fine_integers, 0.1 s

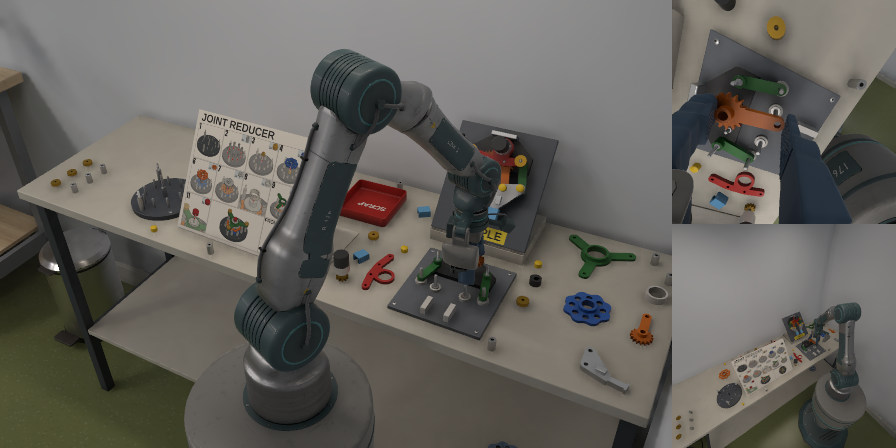R 465 -95 932, -3 -3 -100, -94 -34 4, 76. Base. Camera -538 -680 1911, 59 56 -59, 66 -75 -5
46506,-9451,93214,25431,-17753,-168,7621,0,0,0

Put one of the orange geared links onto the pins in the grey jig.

46478,-9101,92089,26102,-16736,-161,6975,0,26,1
